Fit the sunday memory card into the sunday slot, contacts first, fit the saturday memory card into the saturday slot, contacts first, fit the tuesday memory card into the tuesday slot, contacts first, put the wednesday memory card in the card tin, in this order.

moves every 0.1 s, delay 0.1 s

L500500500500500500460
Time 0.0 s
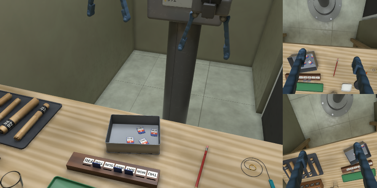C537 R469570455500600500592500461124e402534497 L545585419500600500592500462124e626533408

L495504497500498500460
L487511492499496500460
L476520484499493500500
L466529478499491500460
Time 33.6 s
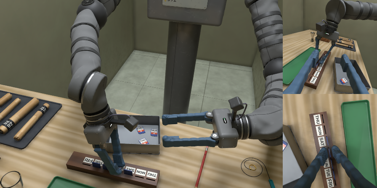C537 R481641354522596483472489405012e457565447 L512610362401512505505500600060e617609431

R500503500500500500488
hold
hold
hold
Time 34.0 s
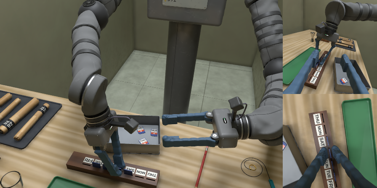C537 R481642354522596483472489405008e458565447 L512610362401512505505500600060e617609431

hold
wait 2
R500498500
R500494500500499500500
R500489501
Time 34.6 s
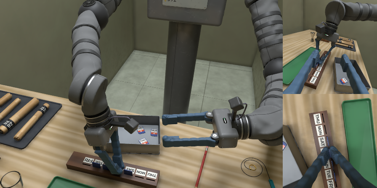C537 R481642354522596483472489405001e457565447 L512610362401512505505500600060e617609431

R500484501500499500500e492496502
R500479501500499500500
R501476502
R502476508503500499500
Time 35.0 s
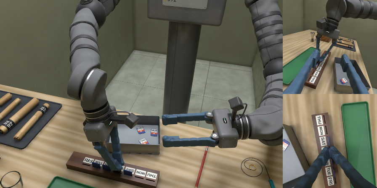C537 R481637354522596483473489404001e455564447 L512610362401512505505500600060e617609431

R503479517508503497500
R505485533515506493500
R509491548522508490500
R510495560527510487500
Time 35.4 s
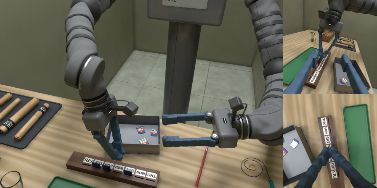C537 R482630358524596489471496404001e452560448 L512610362401512505505500600060e617609431

R512497565530511486500
R512498565531512486500
R512499561529511487500
R510499550524509489500
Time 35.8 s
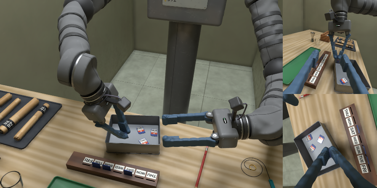C537 R486629381540590516460533415001e443562452 L512610362401512505505500600060e617609431

R507499537518506492500
R504499521
hold
R501500503502500499500
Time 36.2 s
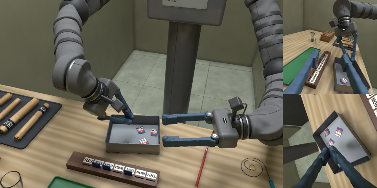C537 R488628392548582529458551425001e441564454 L512610362401512505505500600060e617609431

hold
hold
hold
R500510501
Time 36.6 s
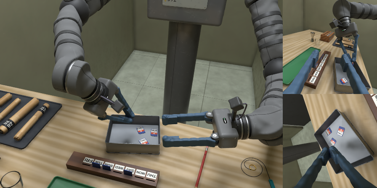C537 R488628393549581531458553426001e441564454 L512610362401512505505500600060e617609431

R500520501
R500531501
R500534500
R500532500
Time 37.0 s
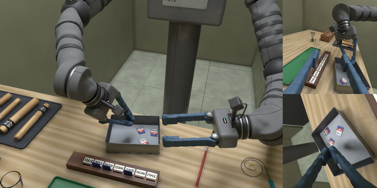C537 R488635393549581531459553426001e443568454 L512610362401512505505500600060e617609431

R500527500
R500519499
R500512500
hold
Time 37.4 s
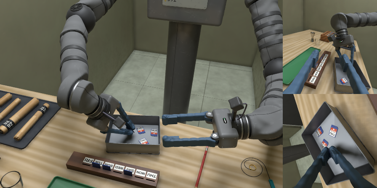C537 R488643393549581531459553426001e446571454 L512610362401512505505500600060e617609431

R500502500500500501516
hold
hold
hold
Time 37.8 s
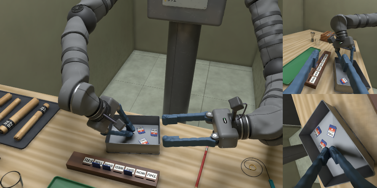C537 R488644393549582531458553426003e446572453 L512610362401512505505500600060e617609431

hold
hold
hold
hold
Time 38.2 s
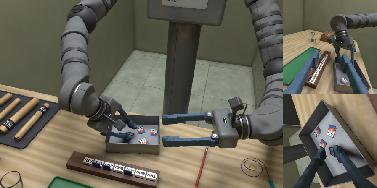C537 R488644393549582531458553426022e446571453 L512610362401512505505500600060e617609431

R499498499
R498495498
R496489497
R495483497
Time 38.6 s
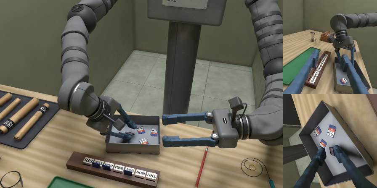C537 R488643392549582531458553426022e446571453 L512610362401512505505500600060e617609431

R496473498
R497464500500500500538
R497454504e480482507
R496447509
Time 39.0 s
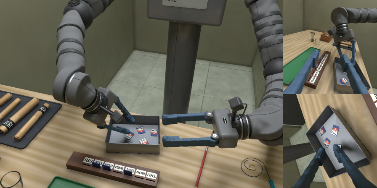C537 R486632392548582531458553426022e442565454 L512610362401512505505500600060e617609431

R496444514
R496445517
R496455516501500499500
R497468513
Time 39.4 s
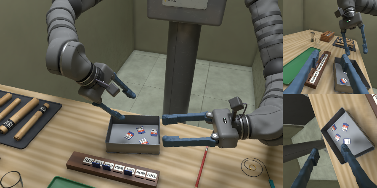C537 R485615397548582530458552426060e433558458 L512610362401512505505500600060e617609431

R498482508
hold
R500497501
hold
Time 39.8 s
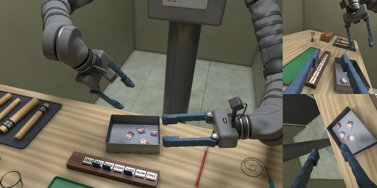C537 R484610399549582531458553426060e431556460 L512610362401512505505500600060e617609431

hold
hold
hold
hold
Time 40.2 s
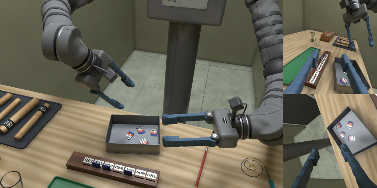C537 R485610399549581531458553426060e431556459 L512610362401512505505500600060e617609431

hold
hold
hold
hold
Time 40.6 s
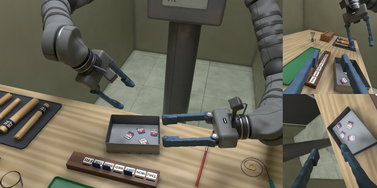C537 R485610399549581531458553426060e431556459 L512610362401512505505500600060e617609431

done
